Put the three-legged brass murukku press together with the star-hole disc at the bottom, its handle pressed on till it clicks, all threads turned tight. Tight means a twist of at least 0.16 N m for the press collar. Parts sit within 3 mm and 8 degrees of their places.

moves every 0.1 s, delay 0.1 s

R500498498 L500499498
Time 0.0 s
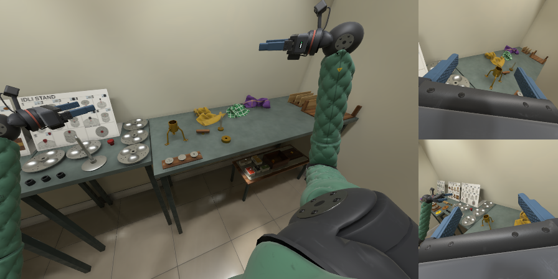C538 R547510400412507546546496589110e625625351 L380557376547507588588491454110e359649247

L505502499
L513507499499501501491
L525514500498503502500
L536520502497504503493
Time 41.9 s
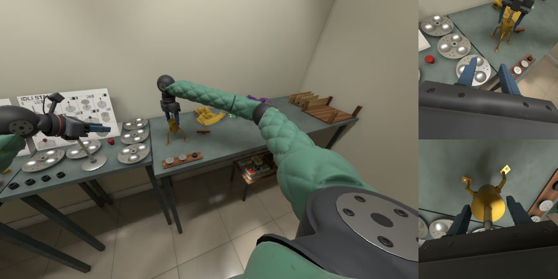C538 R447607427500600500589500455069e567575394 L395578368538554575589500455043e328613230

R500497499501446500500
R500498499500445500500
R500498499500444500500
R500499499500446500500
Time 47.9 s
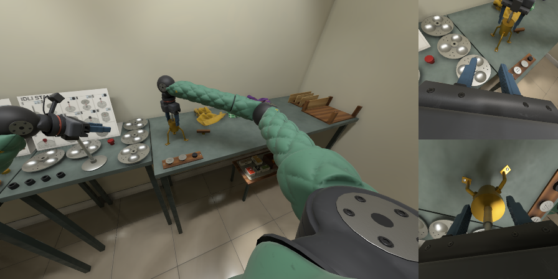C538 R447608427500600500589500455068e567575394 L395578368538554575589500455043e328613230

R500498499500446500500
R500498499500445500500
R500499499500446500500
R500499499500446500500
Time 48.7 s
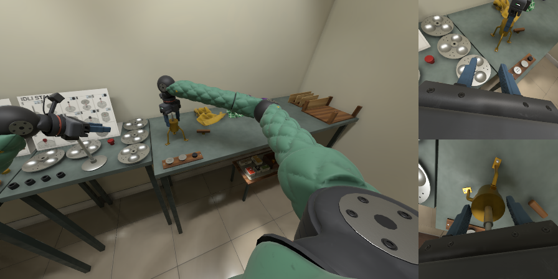C538 R447608427500600501531499595068e568571395 L395578368538554575589500455043e328613230

R500498499500445500500
R500499498500444500500
R500498499500445500500
R500498499500446500500
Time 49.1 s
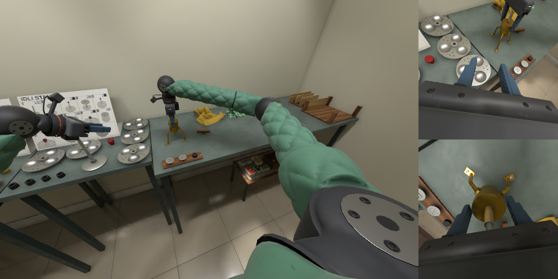C538 R447608427500600501460500592068e568570395 L395578368538554575589500455043e328613230

R501498499500445500500
R501498499500444500500
R500498499500446499500
R500499499500450499500
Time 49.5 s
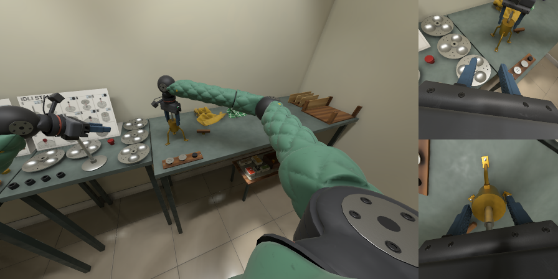C538 R446608427500600501403500526068e568569395 L395578368538554575589500455043e328613230

R500499499500470500500
R501498499500489500500
hold
R500498498500500500482
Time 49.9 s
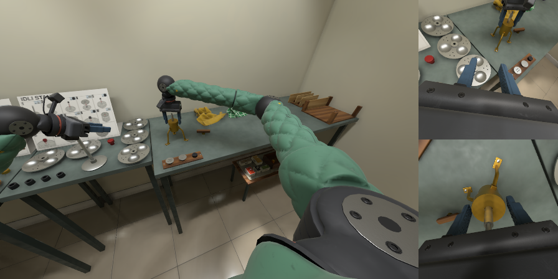C538 R447608427500600501400500508068e568568395 L395578368538554575589500455043e328613230

hold
R500499499
hold
R501499499500506500500
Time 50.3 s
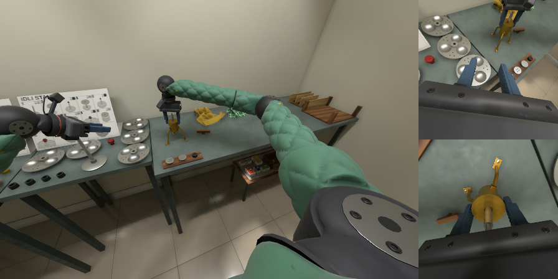C538 R446608427500600500400500508058e568568395 L395578368538554575589500455043e328613230

R501499499500525500500
R501499499500544500500
R501499499500553500500e492502501
R501499499500553500500
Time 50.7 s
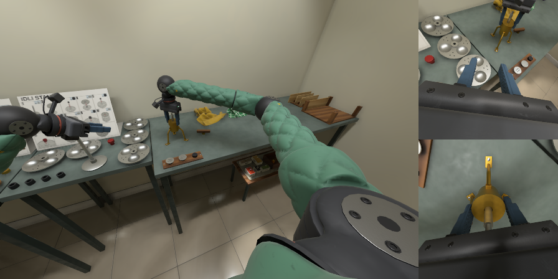C538 R446608427500600500419500559058e568569395 L395578368538554575589500455043e328613230

R501499499500553501500
R501499499500554501500
R502499499500554500500
R502499499501553500500
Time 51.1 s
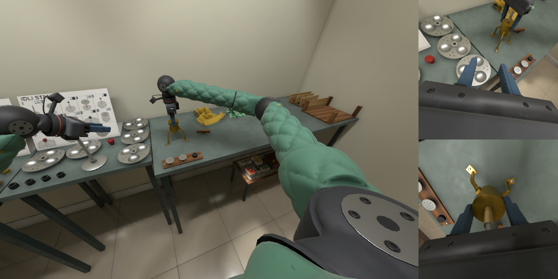C538 R446608427500600500495500600058e568570395 L395578368538554575589500455043e328613230

R502499498501554500500
R502499498500554500500
R502499498500555500500
R502499498500554500500
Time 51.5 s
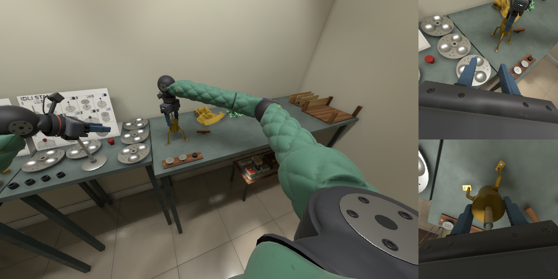C538 R447608427500600500561500579058e568572394 L395578368538554575589500455043e329613230

R501499498500554500500
R501499498500554500500
R501499497500554500500e491503501
R501499497500554500500
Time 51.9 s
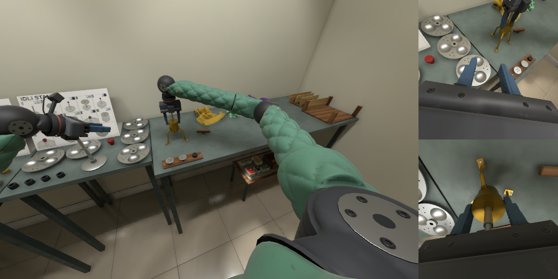C538 R446608427500600501599500511058e567573394 L395578368538554575589500455043e328613230

R501499497500554500500
R501499497500554500500
R501499497500554500500
R500499498500553500500
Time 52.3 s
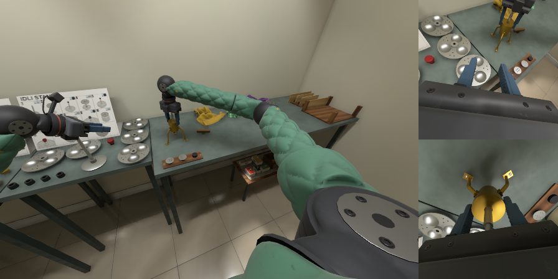C538 R447608427500600501577500436058e567575394 L395578368538554575589500455043e328613230

R500499498500548501500
R500499498500542501500
R500499498500534500500
R500499498500524500500
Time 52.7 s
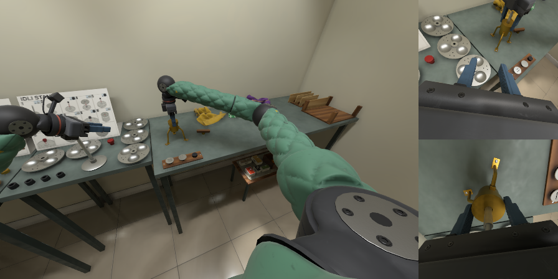C538 R447608427500600500525500403058e566578394 L395578368538554575589500455043e328613230

R500499498500513500500
hold
hold
R500498499
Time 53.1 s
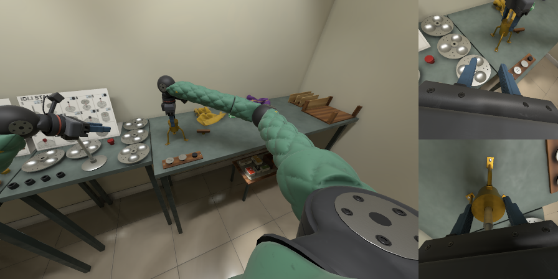C538 R447608427501600500514500401058e566578394 L395578368538554575589500455043e328613230

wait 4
R500498499500500500520
hold
hold
hold
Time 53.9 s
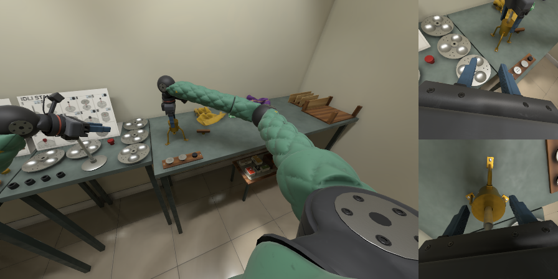C538 R447608427501600500514500401078e566578394 L395578368538554575589500455043e328613230

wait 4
R501499499
hold
hold
R501498499
hold
R501497499
R500489498
R500478498
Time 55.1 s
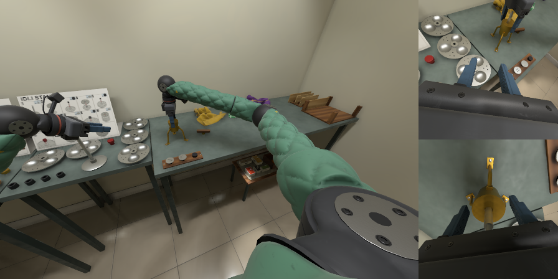C538 R447606427501600500514500401078e566577394 L395578368538554575589500455043e328613230

R500463498e491478504
R502451498500499500506e495457505
R515456501502490494500e503443503 Le502502503
R531469503504479488513e509440500 Le502502503
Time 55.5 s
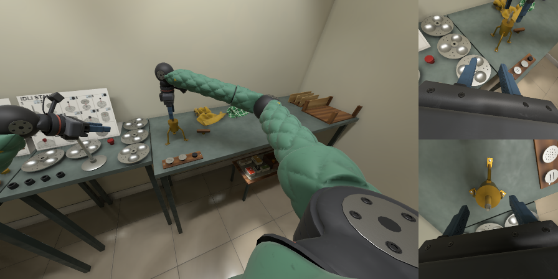C538 R451589428506600502524501403091e568560395 L395578368538554575589500455043e328613230

R539491505505474485500e513450497
R541506507506472484506e515470496
R536517507508472485500e513491497
R532521507510472486506e514499497
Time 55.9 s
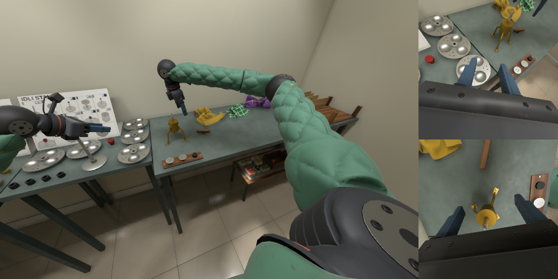C538 R465591431522596516557501418097e577546394 L395578368538554575589500455043e328613230

R528520507511473487500
R528521507513473488506
R525521506514473490500
R523523506515472491500
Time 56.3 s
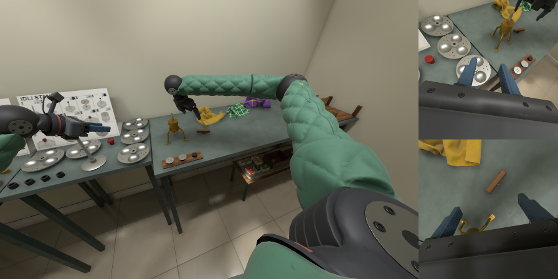C538 R477601434526586544585500448109e588546391 L395578368538554575589500455043e328613230

R522524506515473493500
R521526506516473495500e535510488
R520527506516474496500
R517525505514477498500
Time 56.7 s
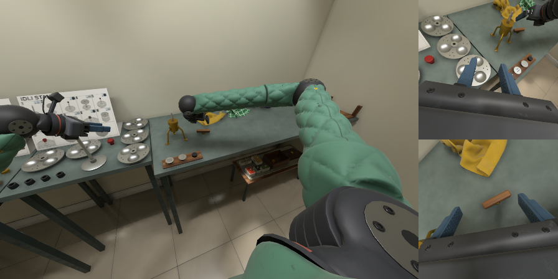C538 R486613438508569572599500489109e604550385 L395577368538554575589500455043e328613230

R512520503510483499500
R508514501507489500500
R504507499504494500500
hold
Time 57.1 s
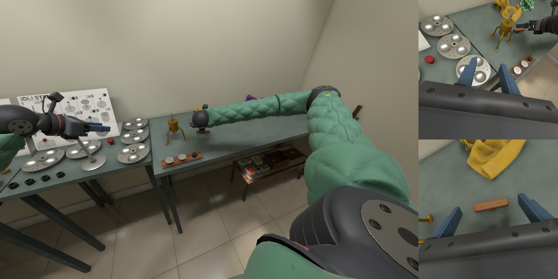C538 R489619438498563578600500503109e613554381 L394578369538555575589500455043e328613230

hold
hold
R500504503
R500510508
R500516511e488506506
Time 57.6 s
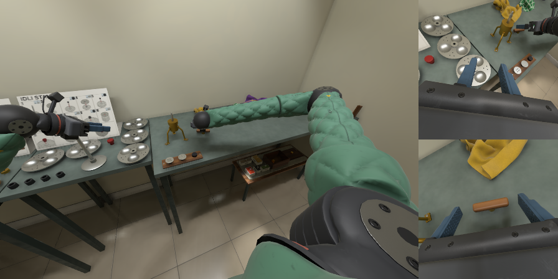C538 R489621440497563578600500504109e613555381 L394578369538554575589500455043e328613231

R499519512500501500500e488505507
R499519511e489506506
R499517508e488508506
R500512505
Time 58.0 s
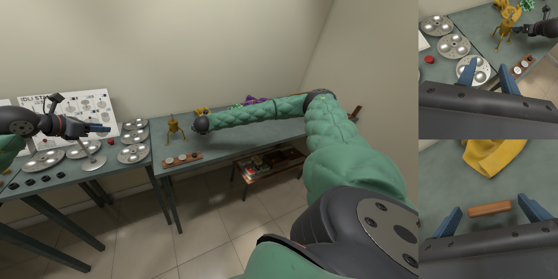C538 R489630445498563578600500503109e610558383 L394578369538555575589500455043e328613230

R500507502
R500503500
hold
hold
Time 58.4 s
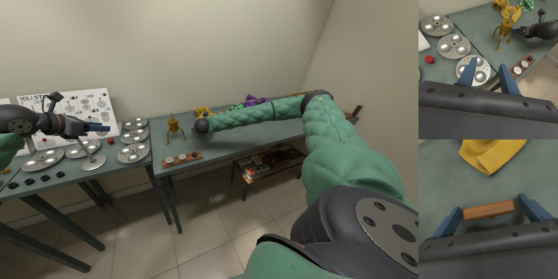C538 R489633446498563578600500503109e609559383 L395577368538554575589500455043e328613230

R500498499500500500471
hold
hold
hold
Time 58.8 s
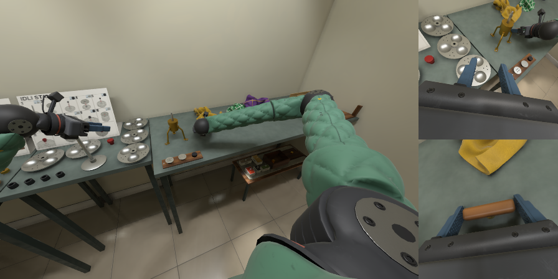C538 R489633446498563578600500503089e609559383 L394577368538554575589500455043e328613230

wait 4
R499497498
hold
hold
hold
R499489499500499500500
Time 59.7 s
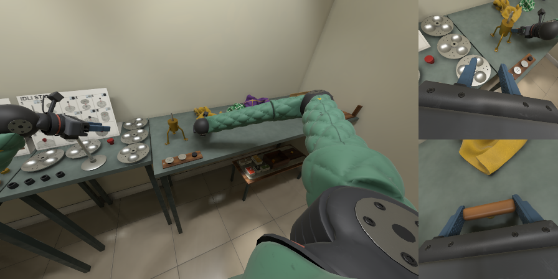C538 R489632446498563578600500503089e609558383 L395577368538554575589500455043e328613230

R498478498500496500500
R496465496500490500500e509487495
R493456494500483500500e519486490
R489449492500476501500e522484487
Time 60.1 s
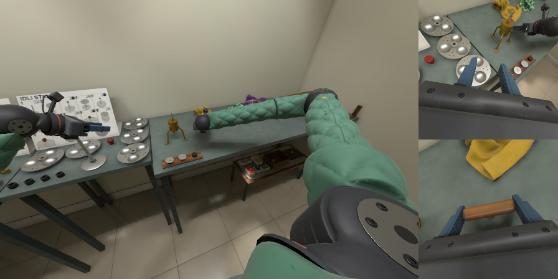C538 R488623445490563577599500513089e615554379 L395578368538554575589500455043e328613230

R487447491500472501500e524485485
R486446489501471500500e521486486
R484449486500470500500e516489488
R478449482500470500500e510485492
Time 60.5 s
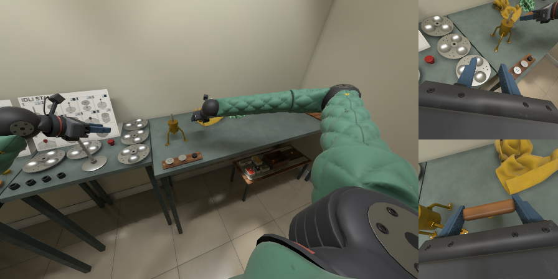C538 R482602442461563567586499550089e626549373 L394578369538555575589500455043e328614230

R474453478500470501500e502486497
R470466473500474501500e494489503
R470479472500479500500e486489508
R475491476500485500500
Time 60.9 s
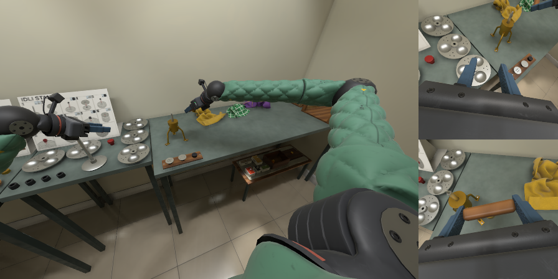C538 R471586432438563547560500580089e626543372 L394578369538554575589500455043e328614230

R483497484500491500500
R492500491500496500500
hold
hold
